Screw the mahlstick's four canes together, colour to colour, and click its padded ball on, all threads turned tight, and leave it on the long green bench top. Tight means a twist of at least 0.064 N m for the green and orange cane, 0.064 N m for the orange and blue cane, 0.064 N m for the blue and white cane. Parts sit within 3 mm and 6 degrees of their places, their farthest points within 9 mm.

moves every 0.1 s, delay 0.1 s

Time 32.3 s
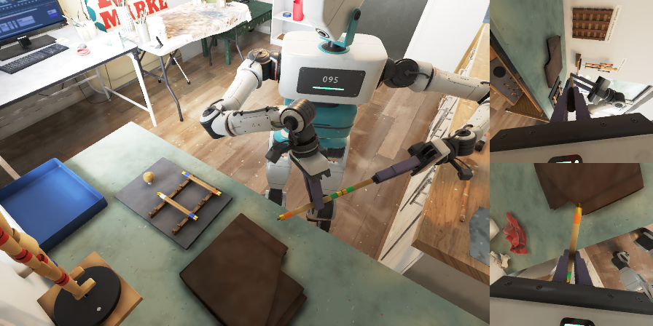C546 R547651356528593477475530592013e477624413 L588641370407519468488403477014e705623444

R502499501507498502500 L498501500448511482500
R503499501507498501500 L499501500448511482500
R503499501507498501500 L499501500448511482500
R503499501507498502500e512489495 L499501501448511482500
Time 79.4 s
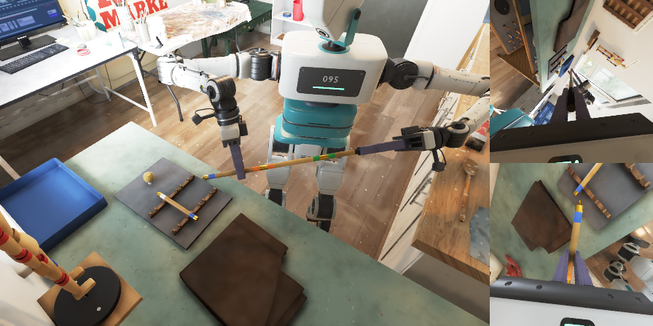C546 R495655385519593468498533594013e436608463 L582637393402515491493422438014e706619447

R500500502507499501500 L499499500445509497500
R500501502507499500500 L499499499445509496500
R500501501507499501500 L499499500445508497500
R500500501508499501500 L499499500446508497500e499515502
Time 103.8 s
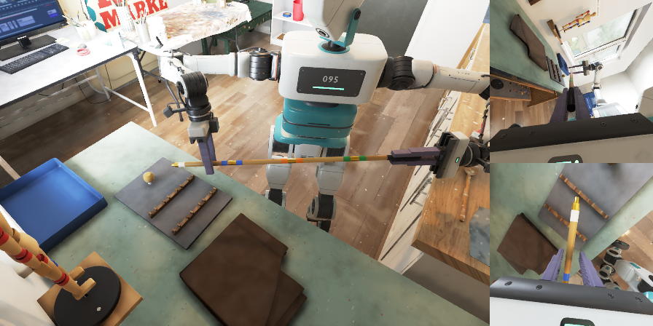C546 R472656394510597477508522597039e434609475 L603638388400508504492401512014e706618450

R500500499492500501500 L500498501555495499500
R500499499492500500500 L500499500556495499500
R500499499493501500500 L500499500556495499500
R500500499493501500500 L500499500555494499500
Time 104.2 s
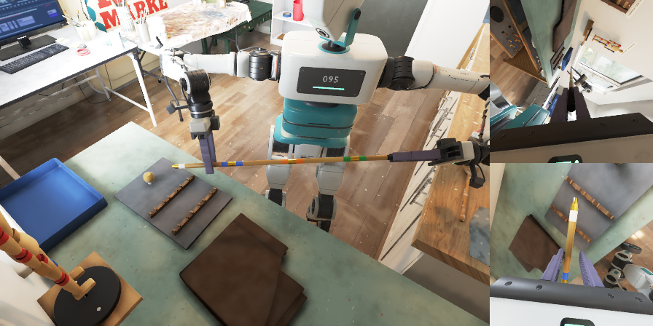C546 R471655393509593465509535593039e433611483 L603638388401510503491432427014e706618450

R500500499493501500500 L500499500555495499500
R500499499493501500500 L501499501556495499500
R500499498492501500500 L500499500556495499500
R500499499492500501500 L500499500555495499500
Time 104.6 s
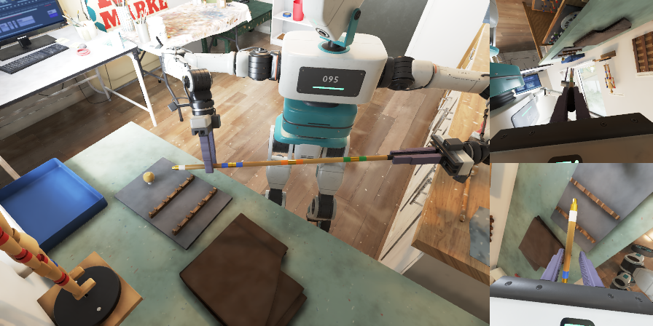C546 R471655393508589456510543590039e433612488 L604638387401511504496499400014e706618450

R500500500493500500500 L500499500555495499500
R500500499493501500500 L501499501555495499500
R500499499493501500500 L500499501555495499500
R500499499493501500500 L500499501554495499500
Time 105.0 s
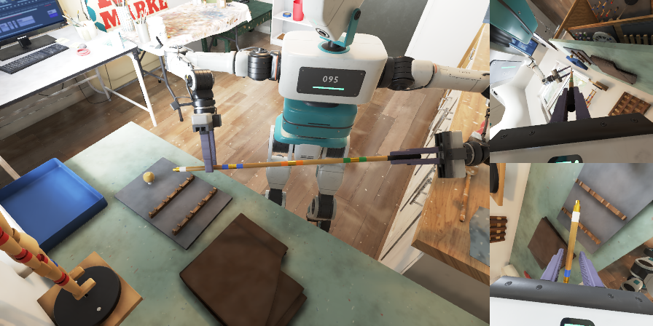C546 R471655392507584446510553584039e434614495 L604638387401512505505572431014e706616449

R499500500494501500500 L500499500544496500500
R500500500496500500469 L500499500532497500500
R500499500498500500500 L500499501517498501500
hold
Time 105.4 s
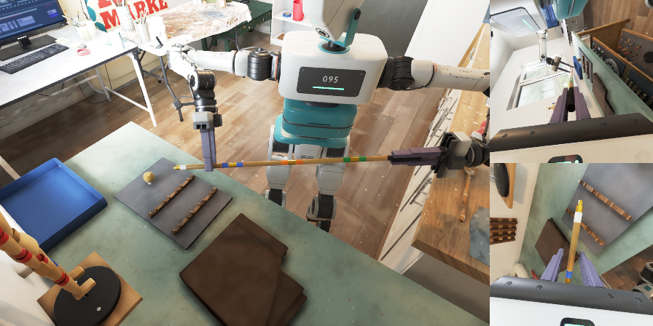C546 R471655392506579439511561579039e435615500 L603638387401511506511599494014e706614448

R500500500 L501500500501500502500
hold
L500499500500500501500
L500499501
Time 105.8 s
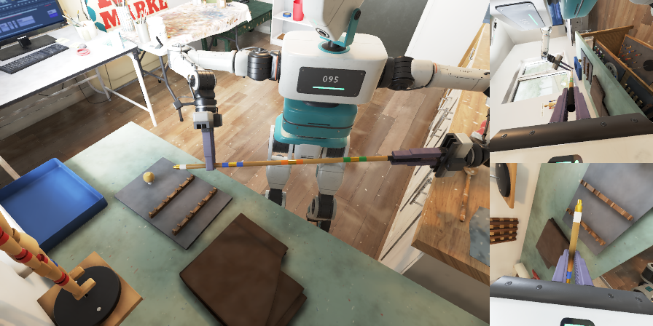C546 R471655392506578438511561579014e435615500 L604638387401510506510599496014e706614447

hold
hold
hold
R500500500501500500500 L500499501489501501500
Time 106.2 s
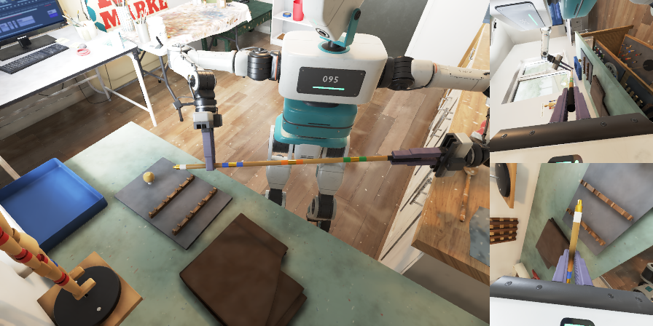C546 R471655392506579438511561579013e435615500 L604638387401511506510599495014e706614448

R500500500503500500500 L500499501475503502500
R500500501505499500500 L500499500461504503500
R500501501507499500500 L500500500451505503500
R500501501508499500500 L500499500446506504500
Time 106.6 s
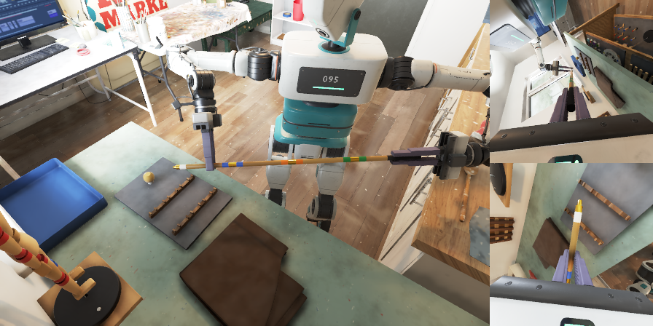C546 R471655392507582443510556582013e435614498 L603638387401511506507588453014e706615448

R500500501508499500500 L500499500445506504500
R500500501507500500500 L500499500445506504500
R500501501507500500500 L500499501445506504500
R500501501507499500500 L500499501445506504500
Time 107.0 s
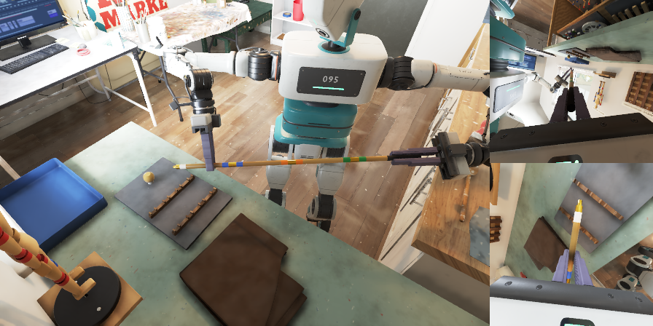C546 R471655392508588453510547588013e434613491 L603638387401511506497525403014e706614448

R500501501508499500500 L500499501445507505500
R500500501508499500500 L500499501445507505500
R501500501507499500500 L500499502445507505500
R501500501507499500500 L500499502445507505500
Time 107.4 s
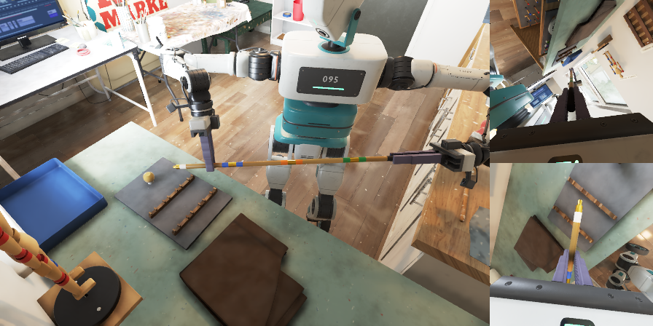C546 R471655393509593463509536593013e433612484 L603638387401511505489446417014e706614447

R501501501507499500500 L500499502445507504500
R500501501507499500500 L500498502445507504500
R500501501508499500500 L500499503445507504500
R500500501508499500500 L500499502445507504500
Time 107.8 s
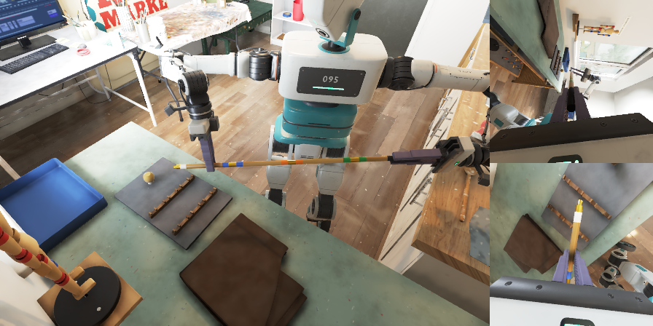C546 R471656394510596474508526596013e434610478 L603638387401511505488402485014e706614448

R501500501507500500500 L500499502445508504500
R500500501507500500500 L500499502445507504500
R500500501507499500500 L500499502445507504500
R500500501507499500500 L500500502445507503500
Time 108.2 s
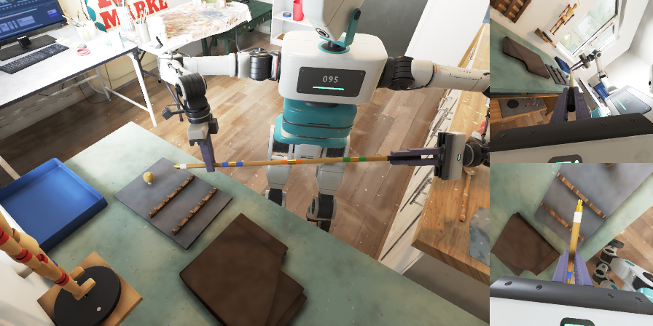C546 R471656394511598485507514599013e434609471 L603638387401510505495422563014e706615448

R500500501508500500500 L500500501445507503500
R501500501508499500500 L500500501445507503500
R501500501507499500500 L500500501444507503500
R500500501507500500500 L500500501444507503500
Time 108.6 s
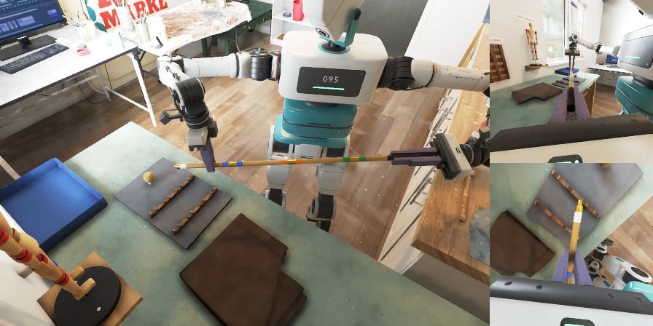C546 R471656394511599497506503600013e436608464 L603638387401510506505494600014e706614447

R500500501507500500500 L500499501445507503500
R500500501508499500500 L500500501445506503500
R500500502508499499500 L500500501446506503500
R500500502506500499500 L500499500455505503500
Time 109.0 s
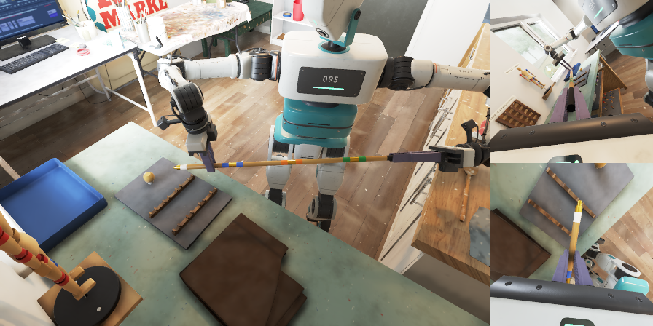C546 R471656395511599507505492600014e437607459 L603638387401511506512569572014e706614448

R500500501504500500500 L500499500467504502500
R500500500503500500500 L500499500482502502500
hold
hold
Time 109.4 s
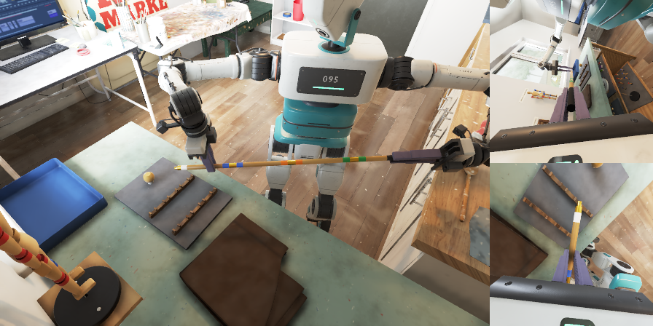C546 R471656395512598513504487599013e439607455 L603638387401511507513592538014e706614447

hold
R500499501505500500500e504496491 L500499500499499502500
R500499502510499500500e508493483 L500499500498499502500
R501500502514498500500 L500500500498499502500
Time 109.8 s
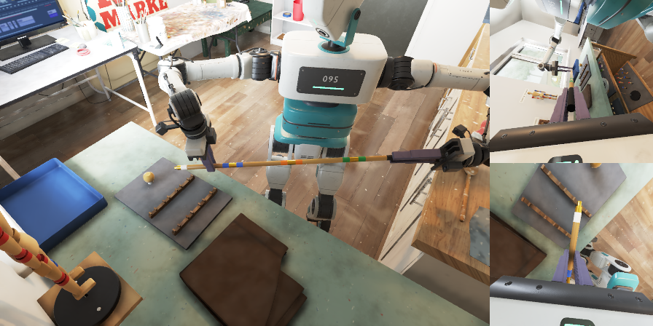C546 R471655395512598518504482598014e439606454 L603638388401511507513592537014e706614447

R500500503516499499500e514491474 L500499500497499502500
R500499503514499499500e514487477
R500499502511499500500 L500499499498499502500
hold
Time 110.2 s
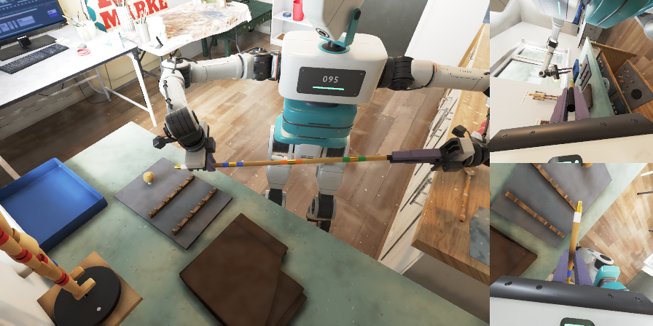C546 R471655396513592538501462592013e445602444 L603638388401511507513593535014e706614447

R500500501502500500500
L499499500499498502500
hold
hold
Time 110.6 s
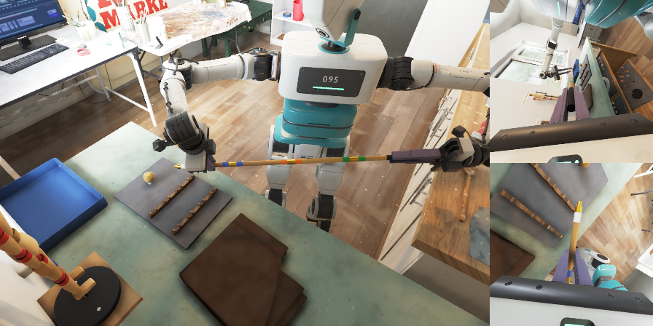C546 R471655396512591540501459591014e446602442 L603638388401511507513593534014e706614447

L500499498
hold
R500500500500500500526
hold
hold
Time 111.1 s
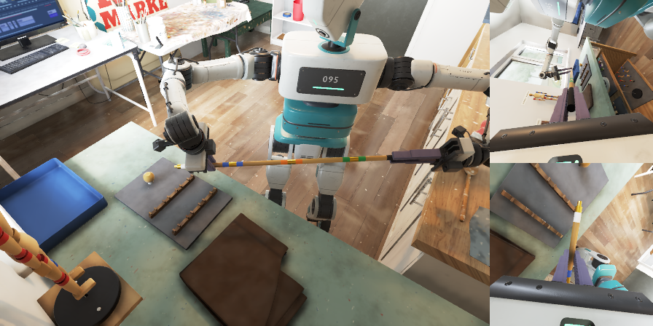C546 R471655396512591540501459591014e446602442 L603638388401511507513593534014e706614447

hold
hold
hold
R500497500e501493500 L503499501504500501500
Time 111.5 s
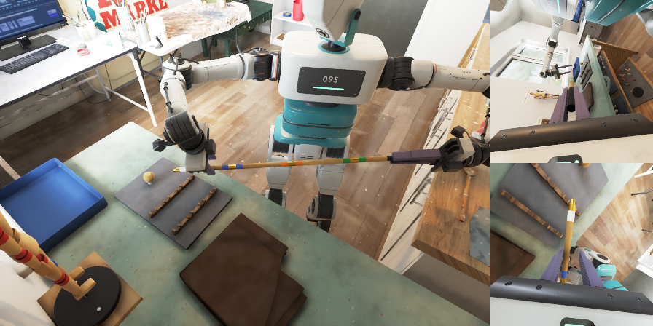C546 R471655396512591540501459591040e446602442 L603638387401511505512593534014e706615448

R500492500e502489500 L508499501509500501500
R497484500498499502500e501485505 L517498500517499500500
R492477501494496505500e499481510 L527499498527498499500e501514511
R485476502490493508500e496479518 L532500498531497499500e501510510
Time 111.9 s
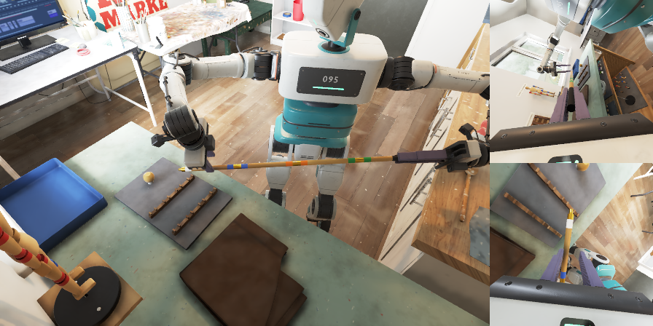C546 R470650396510592539501461592040e447598443 L608638387401512506513585551014e706617450

R477483504487490511500e492480526 L531503498530497499500e501506506
R470493506486489512500e489485533 L529504497527498499500
R464500507486488513500e485497537 L528504496525498498500
R459506510487488513512e483510539 L528506496524498498500
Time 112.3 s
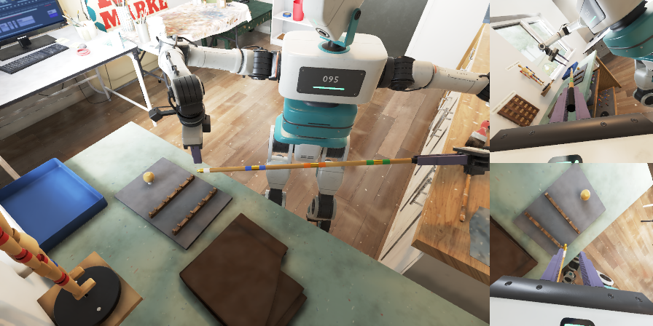C546 R460645398490598520491479597040e443590454 L622639385401513508513555583014e707620453

R456511512487489513500 L528506496523498498500
R454517513488490513500 L526507496522498498500
R453521514490491512500 L523507496521498498500
R454525514493493509500 L520506496521497499500
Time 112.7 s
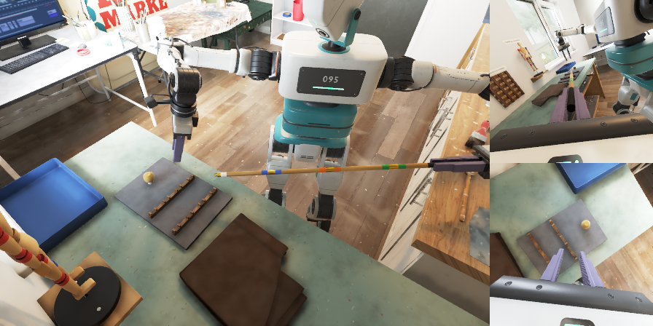C546 R440650404470595498477495597046e436598472 L634642383402515509513523596014e707618451

R456528515495495507500 L515504497520497499500
R459531515497497505500 L510503498520497499500
R464535514 L505501499520497500500
R470534511499500501500 L502500500518497500500
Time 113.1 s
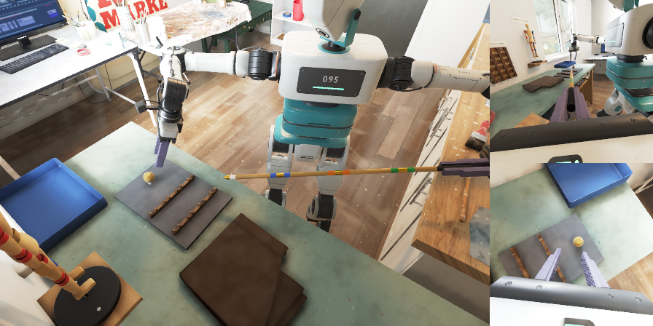C546 R422663410462592489471499596052e434613489 L640644382402516510508492599014e706616449

R478531508 L501500501516498500500
R487524505500500501500 L500499501512499500500
R494516502 L500499500508499500500
R497508501 L500499500505499501500
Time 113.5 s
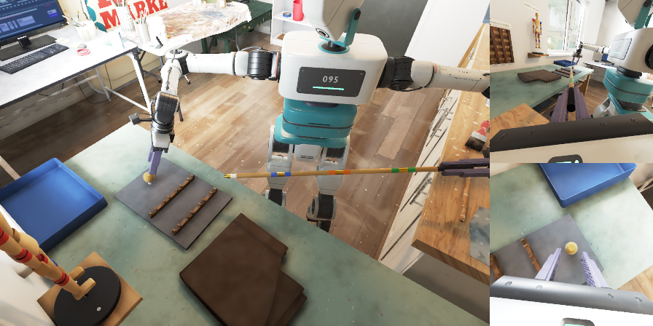C546 R413675413461591489471499596052e434618496 L641644382402516510505471595014e706615448

R499503501
hold
hold
R498504498
R495510497499500500500
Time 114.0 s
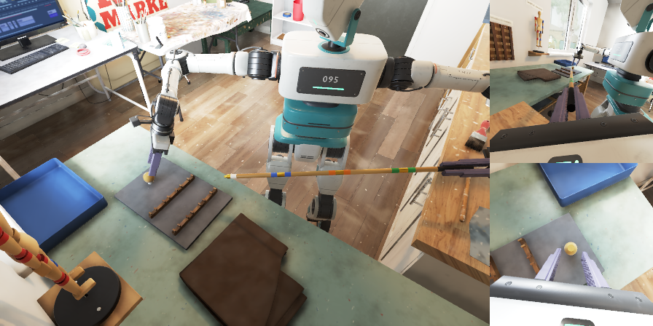C546 R413677413461591489471499596052e435618496 L641644382402515510505468595014e706616448

R492518496
R490523496500500500493
R490522497
R492519498
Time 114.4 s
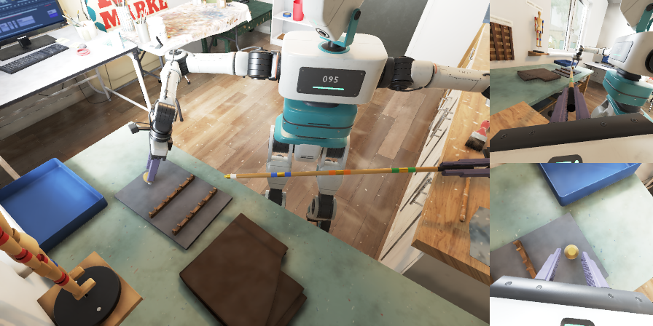C546 R410684412461591488471500596052e434617495 L641644382402515510505468595014e706616448

R495513498
R497508499
hold
hold
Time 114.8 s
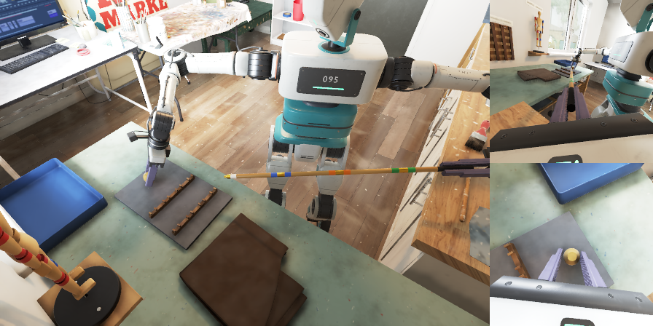C546 R407690411461591488471500596045e434617493 L641644382402515510505468595014e706616448

R500500500500500500493
hold
R500500500500500500497
hold
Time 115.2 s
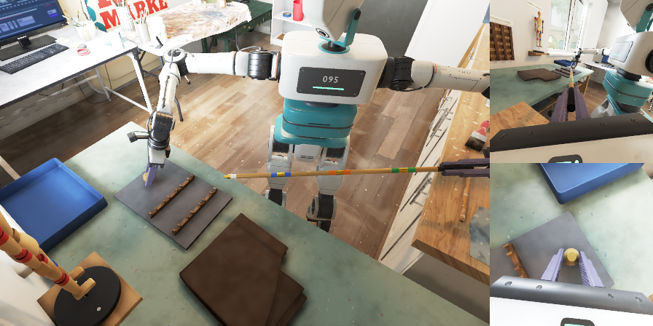C546 R407690411461591488471500596038e434617493 L641644382402515510505468595014e706616448

hold
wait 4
R500495500 L503500499505499502500
R501488500 L506500499512497503500
R504476498500500499500 L511501498523494504500
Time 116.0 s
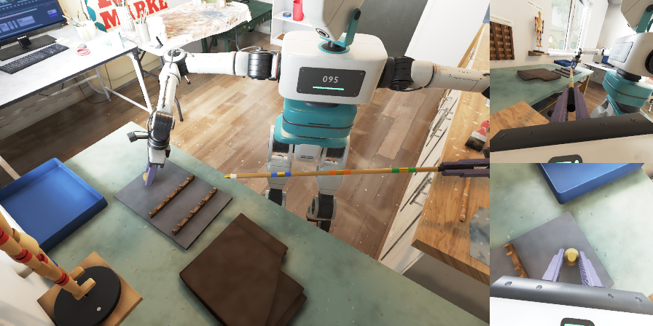C546 R407690411461591488471500596036e434617493 L641644382402515510504466594014e706615448

R507467496500500497500 L516501497532493504500
R514466492500501490500 L517501497533493505500
R521470490500502483500 L515501497529494505500
R524475489500502479500 L511500498523496504500
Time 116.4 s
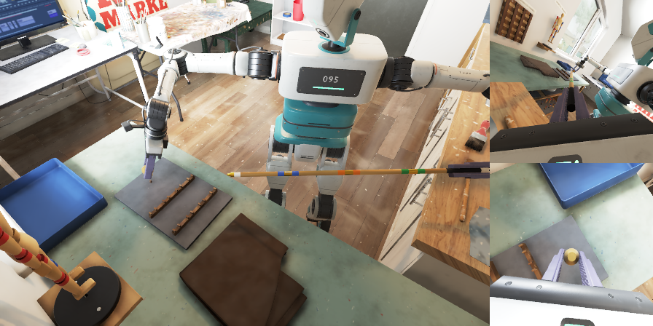C546 R411677409467594488471502596036e434616492 L647645381400507505498431572014e706615448

R524481489500502478500 L509500499518498504500
R524485489501502478500 L507500499515498504500
R524486490501503477500 L506500499514498503500
R525485490501503477500 L506499499513498503500
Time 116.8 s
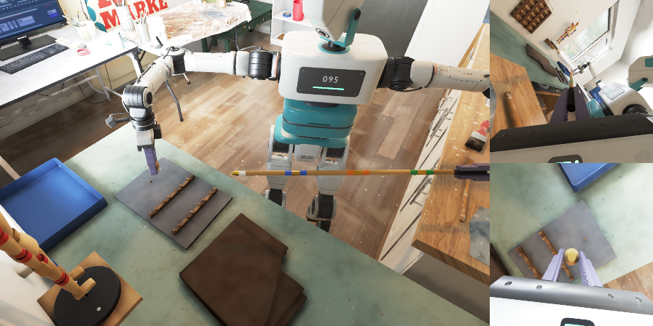C546 R421668404498599489477510597036e433611486 L651646380400502501499412548014e706614447

R526485489502502478500 L506499499512499503500
R528485488502502478500 L506500499512499504500
R529485487502502478500e503489478 L505500499513499503500
R530484487503502478500 L504499500512499503500
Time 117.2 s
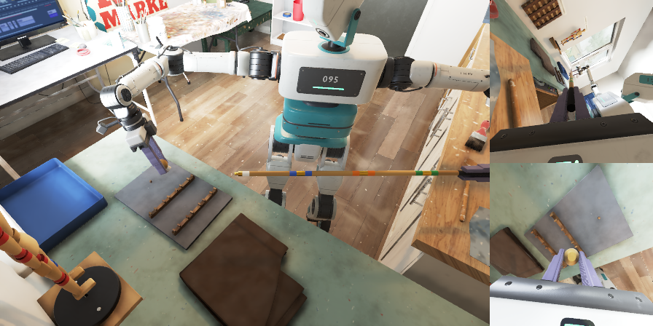C546 R432662400531595491485515598036e434607477 L654646379400499499501405530014e705613445

R531483486503502478500 L503499500511500503500
R532485486503502477500 L502499500510500503500
R532485485504501477500 L501499500510500502500
R535484485504501478500 L501499501508500502500
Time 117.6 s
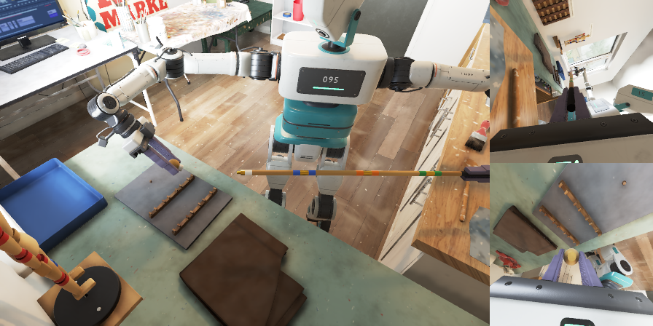C546 R446655394561579493493514599036e436605466 L656646379400497498503401513014e705613444

R538483483504501479500 L501499501507500502500
R541482481504501480500 L500499501505500501500
R545483479504500482500 L499499500504500501500
R546485480503500487500e504513487
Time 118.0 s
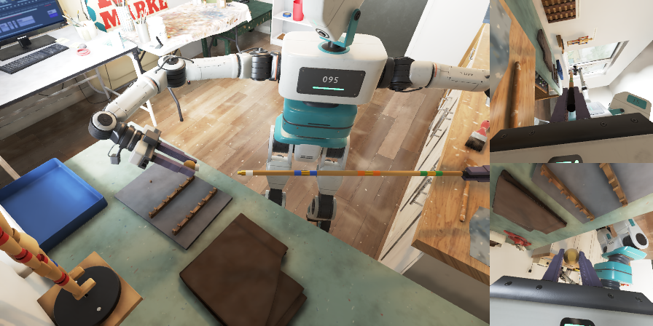C546 R464646385584554497498509600036e439608454 L656646379400497497503400502014e705613444

R544487481502500492500e502517491 L500499501
R537491486501500496500e501512495 Le501501502
R530495490e501506498
R521497494e500505500
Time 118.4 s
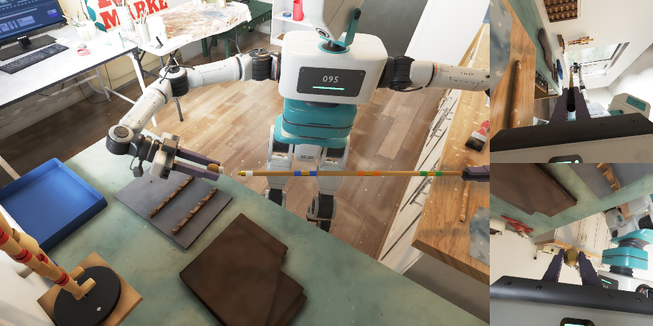C546 R481642378589545499498506600036e440612451 L656646379400497497503400500014e705613444

R512499497 L500498500500500502500
R505500499
hold
hold
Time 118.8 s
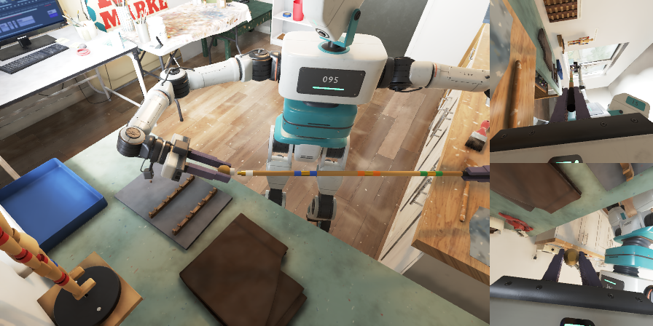C546 R487641376590545499498506600036e440613451 L656646379400496497504400500014e705613444

hold
R500501500500500499500
R501502499
R501503499500500499500
